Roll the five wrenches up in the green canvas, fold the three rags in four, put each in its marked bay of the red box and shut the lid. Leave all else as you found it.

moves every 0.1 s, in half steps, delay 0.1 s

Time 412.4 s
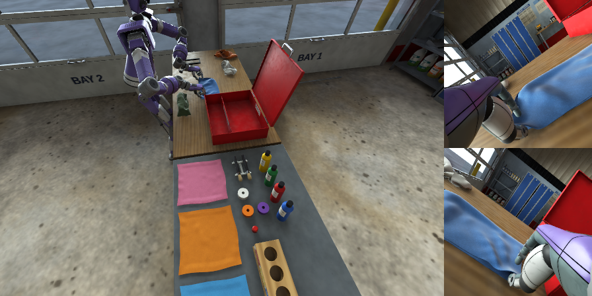C550 R459712564534594506592465516010t515529624i515564625m506544574r490540566e391648492 L449712628534594506408534483010t515471625i516435626m506456574r490460566e411646690

hold
Rt500499500i500501500 L498500501t500501500i500499500
R493498500 L494498501
R487496498t500498500i500502500 L488496500t500502500i500498500
R485496498 L486496499i500499500
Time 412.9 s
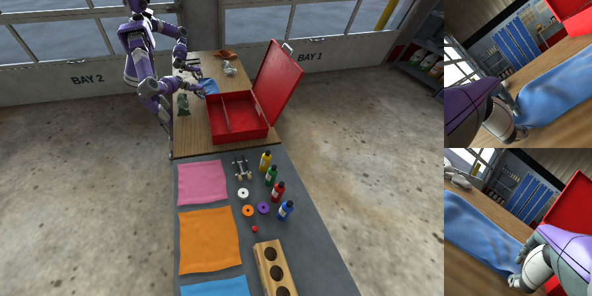C550 R458712564534594506592465516011t515528624i515565625m506544574r490540566e391648492 L448712628534594506408534483011t515472625i515435626m506456574r490460566e411646691

R485496498i500502500 L483498499i500498500
R485496498 L484498500i500499500
R486494497t500499500i500502500 L486494499t500501500i500498500
R489486497499500505500 L488486500499502503500i500499500
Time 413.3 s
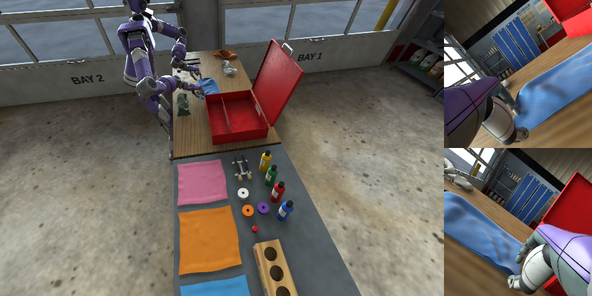C550 R454711563534594506592465516013t515527624i515567625m506544574r490540566e390647491 L445711628534594506408534483013t515473625i515433626m506456574r490460566e410647691

R493478500498500508500t500498500 L492476502499502505500t500502500i500499500
R494474501498498508500 L493472504498500508500e506478510
R495472499499498510500i499501500 L493472504499500510500i499499500
R495472499499500510500 L492472502499500510500
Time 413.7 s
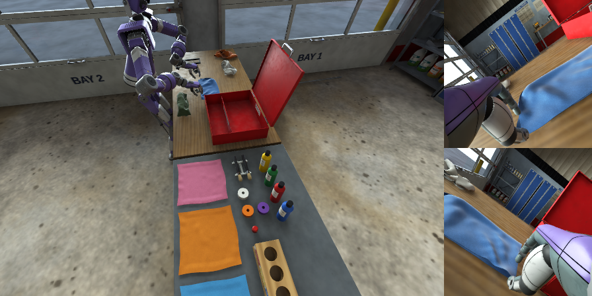C550 R452706563529596505594471517016t515525624i515568625m506544574r490540566e391643489 L443706628529595505406530483016t515475625i515432626m506456574r490460566e410644693

R497470499499500510500t501498500i500502500 L495470503499500510500t501502500i500498500
R508462505498500513500t500498500 L505464509499500510500t500502500i500498500
R518454510497500514500t500497500i500503500 L514456512498500513500
R523452514498500515500 L518452515499500517500t500502500i500498500e503450524
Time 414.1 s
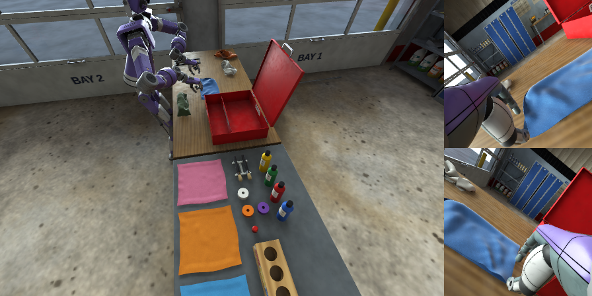C550 R453698564521598504596479517018t515524624i515570625m506544574r490540566e393639488 L442698630522598504404522483018t515477625i515430626m506456574r490460566e411639696

R523452514498500515500t500497500i500503500 L517452513497500518500i500498500e502448522
R522452513496500516500 L517452513496500516500t500502500i500497500e499452522
R523452514497500518500t500498500i500502500e543496516 L516452516498500515500i500498500
R523452514499500517500 L516452516498500515500t500503500i500498500
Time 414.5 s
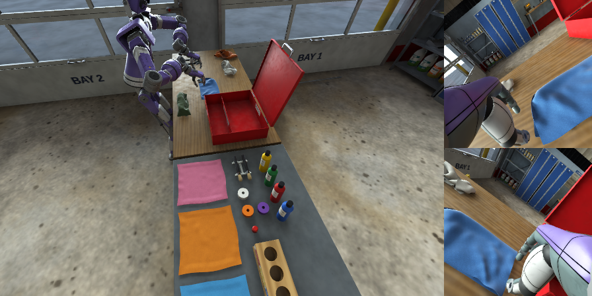C550 R457688567509600501598491518023t515521624i515573625m506544574r490540566e400638490 L446688633509600501402509483021t515478625i515428626m506456574r490460566e411628702

R520454514498500515500 L517454513498500515500t500502500
R512472509 L511470507499500510500
R504492502
hold
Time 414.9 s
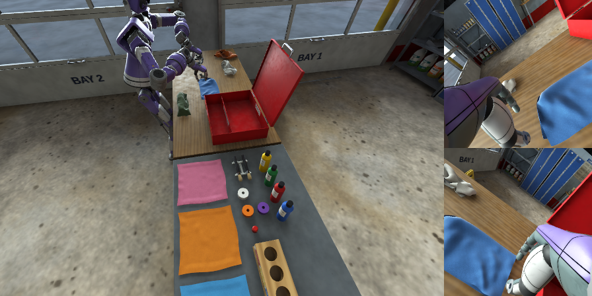C550 R460680569500600500598500518024t515520624i515574625m506544574r490540566e408638494 L448680635500600500401501483024t515480625i515426626m506456574r490460566e410621705

hold
R508504514500486500500 L499506498500514500500
R519506528500470500500t500499500i500501500 L498510497500530500500t500501500i500499500
R522506533500464500500 L496510498500536500500
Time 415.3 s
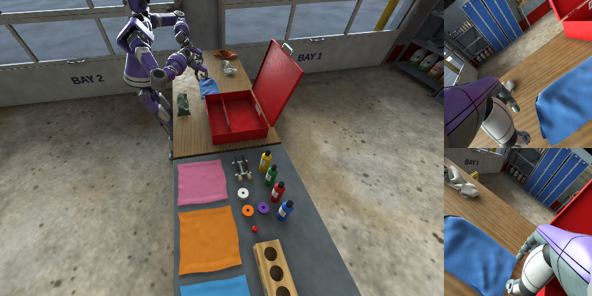C550 R461681571500600500597500525024t515520624i515574625m506544574r490540566e408638494 L448681635501600500400501490024t515480625i515426626m506456574r490460566e409621705

R522506533500466500500 L497508499498534501500
R521508532500466500500 L498510497498534501500e480490521
R521506532502466499500t500499500 L498510497500534500500e483488518
R521506532502464499500 L498510497500534500500e483492518
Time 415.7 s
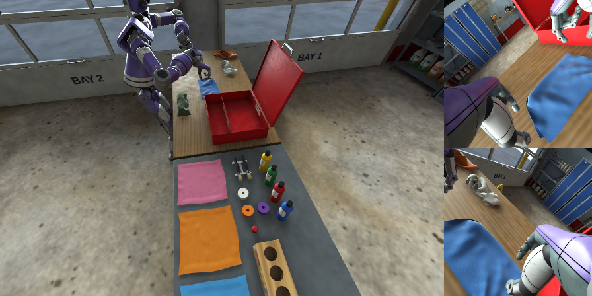C550 R466682577500600499588501547025t515519624i515575625m506544574r490540566e412640498 L447683634500600500401500514025t515481625i515425626m506456574r490460566e405620710

R522506533502464499500 L498510497500534500500e484492516
R521508532500466500500 L498510497498534501500e485492514
R521506532500466500500i500501500 L499508498497534499500t501501500i500499500e487490513
R522506533502466499500 L499510498500534500500
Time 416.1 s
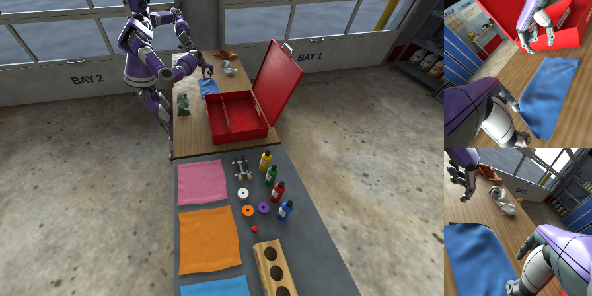C550 R471683585500600500570500571026t515519624i515575625m506544574r490540566e417641502 L447685633500600500409500542025t515481625i515425626m506456574r490460566e401618713

R521508532500466500500t501499500 L496512498500534500500t500501500
R523506530500466500500 L498508497500536500500
R521508532500466500500 L498510497500534500500
R521508532500464500500 L498510497498534501500t500501500
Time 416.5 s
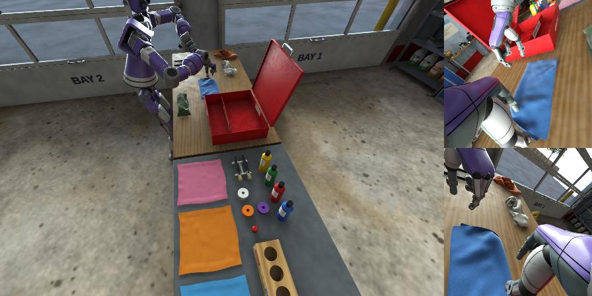C550 R476685592500600500549500587027t515518624i515576625m506544574r490540566e423643509 L446687633500600500424500565027t515482625i515424626m506456574r490460566e400615714

R520510533500466500500 L498512497498534501500
R509518541502470499500 L503520493500532500500e518478484
R498528550502472499500 L508528490500528500500
R494534555502474499500 L513530490499526498500
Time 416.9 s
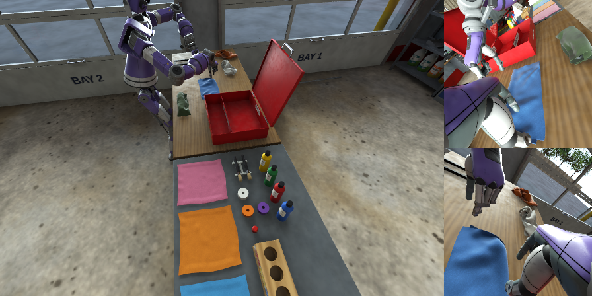C550 R478688601500600500526500597027t515518624i515576625m506544574r490540566e429644518 L447691631500600500442500582027t515483625i515424626m506456574r490460566e402611713

R494534555502474499500 L513532490497526499500e526502477
R494532555502474499500 L513530490497526499500e523512479
R494532555503476501500 L511530491499524498500e520518479
R494532555503476501500 L510530489499526498500
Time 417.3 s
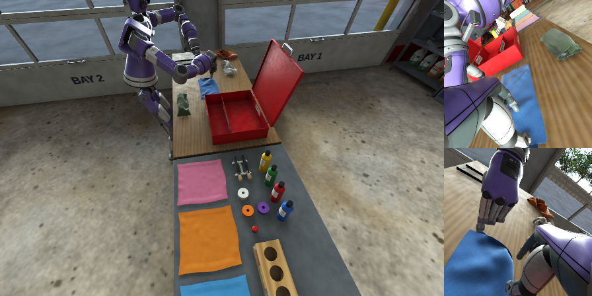C550 R477696613500600501506499600027t515518624i515576625m506544574r490540566e433649529 L450698629500600498459502591027t515483625i515424626m506456574r490460566e408611708

R494534555502474499500 L513532490500526500500
R494536555502474499500 L513532490500526500500
R494530552502476499500 L511528491497524499500
R496518533500486500500 L506518494497516499500
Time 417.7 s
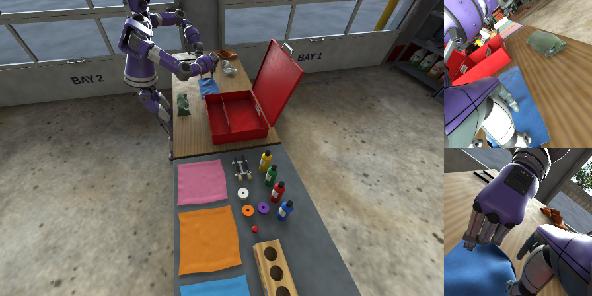C550 R475704626499600503486497599027t515518624i515576625m506544574r490540566e435652543 L452705627500600497478503597027t515483625i515424626m506456574r490460566e411619704

L501506497
hold
hold
R500508500 L501506502
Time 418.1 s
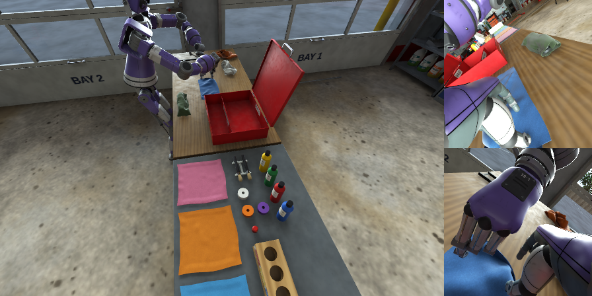C550 R475705628499600503482497598027t515518624i515576625m506544574r490540566e436652548 L453706626500600497482503598027t515483625i515424626m506456574r490460566e411623703

R500516500 L503514501
R500520500 L503516501
R501520497 L501516502502500499500
R501518497501500497500 L500516500
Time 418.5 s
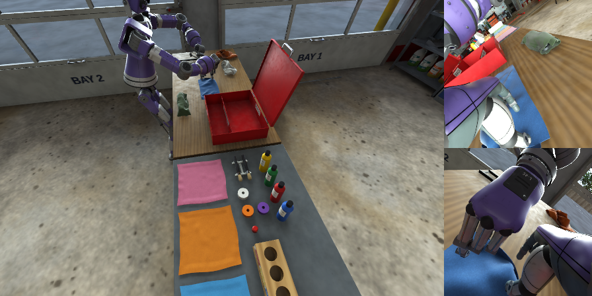C550 R475708628499600503482497598027t515518624i515576625m506544574r490540566e435653549 L453709626500600497482503598027t515483625i515424626m506456574r490460566e411625702

R500518500 L500516500
R500520500 L503514501
R502518499 L503514501
R502510499 L500510500
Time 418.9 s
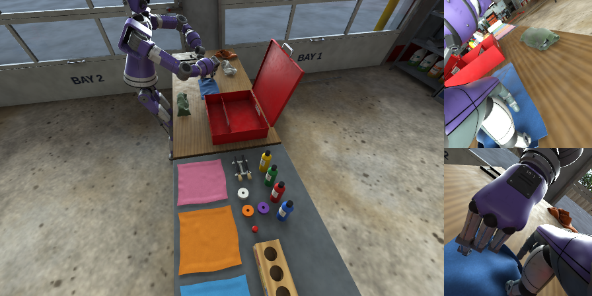C550 R475713628500600503482497598027t515518624i515576625m506544574r490540566e434655550 L453712627501600497482503598027t515483625i515424626m506456574r490460566e411627701

hold
hold
hold
R498504501 L500502500
R500506500 L500504500
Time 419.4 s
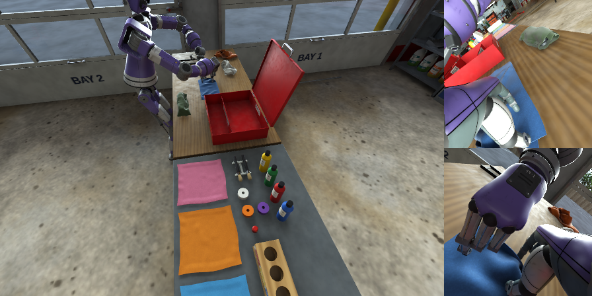C550 R475713628500600503482497598027t515518624i515576625m506544574r490540566e434655550 L453713626501600497482503598027t515483625i515424626m506456574r490460566e411628701

R500506500 L500506500
R500506500t499499501 L500506500
R500508500 L500508500
Rt499502500i500498500 Lt500498500i500501500
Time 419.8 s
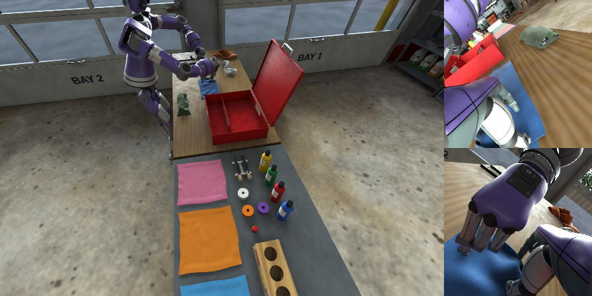C550 R475714628500600503482497598027t516518624i515576625m506544574r490540566e434655550 L453714626501600497482503598028t515483625i515424626m506456574r490460566e411629701

Rt499504500i500496500 Lt500494499i500505499
Rt500501500i500499500 Lt500498500i500501500
R500506500t500505500i500496500 L500504500499500498500t500496500i500503500
Rt500510499i501492499m500500497r500500497 L500504500t500492499i500507499m500500497r500500498
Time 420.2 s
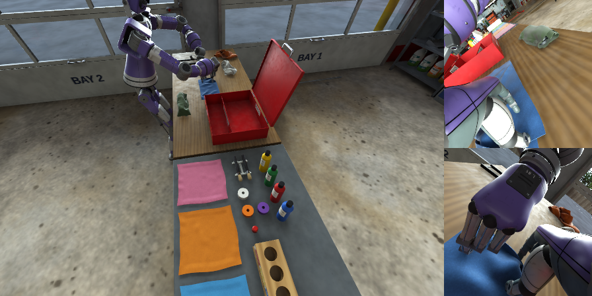C550 R475714628500600503482498598026t516518624i515573625m506544574r490540566e434655550 L453714626501600498482502598026t515482624i515427625m506456574r490460566e411629700

Rt500512498i501490498 Lt501489498i501510498r500500497
Rt500512498i501492498m500500497r500500497 Lt501489498i501508498m500500497r500500497
R500504500t500506499i500497499m500500497r500500497 Lt500502501i499495501m500500502r500500502
R500500500500500500500t500502500i499500500m500500497 L500500500500500500500t500506502
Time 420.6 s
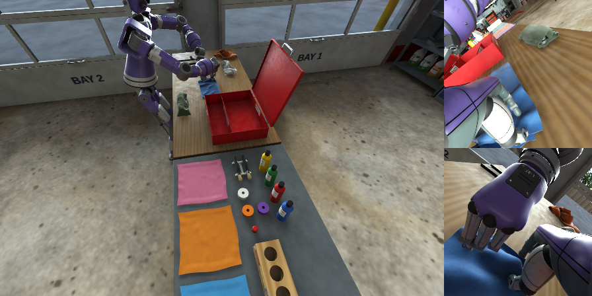C550 R475714628500600503482497598010t515529623i516564623m506544571r490540563e434655550 L453714626501600498482502598011t516473623i516436624m506456571r490460563e411629701

Rt500501501i499500501m500500497r500500497 Lt499508502
Rm500500497r500501497 Lt500507501m500500501
Rt500502500i500498500m500500497 Lt499506501i500499500
Rt500504500i500496500
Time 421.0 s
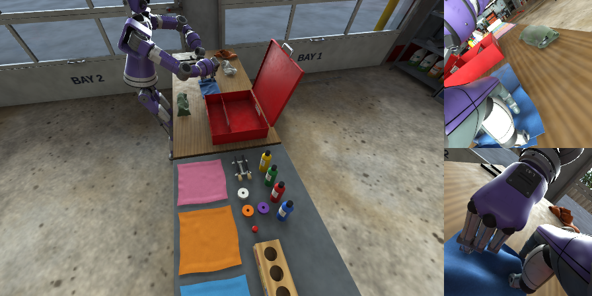C550 R475714628500600502482498598009t515530623i516564624m507544567r490541559e434655550 L453714626501600498482502598021t515479624i515428625m506456574r490460566e412628700

Rt500505499i500495499r500501499 Lt500498500i500503500
R501498502t501511497i502490497r500501500 L499500503t500493500i500505500
R501494502t502516495i503485495m500501499r500501499 L499496503
R501490502 L499494503t500494500i500505500
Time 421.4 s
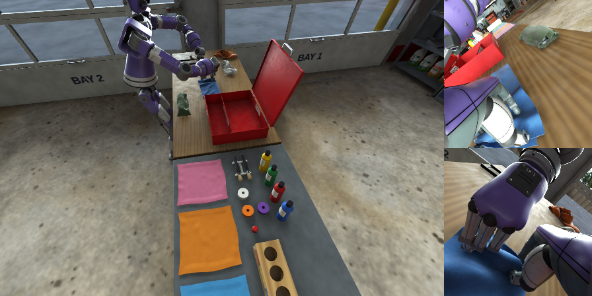C550 R475714628500600502482498598000t516537622i517556622m507544565r490542558e434655550 L453714627501600498482502598017t515476625i515431625m507456574r490460566e412628701

R500492500t501511497i501491497m500501498r500501499 L499492503t500494500i500505500
R498492501i501490496r500501499 L498492501t500494500i500505500
R499490503t501512496i501489496 L500490500t500495500i500505500
R502486503t501513496i502488496 L499486503t500494500i500505500
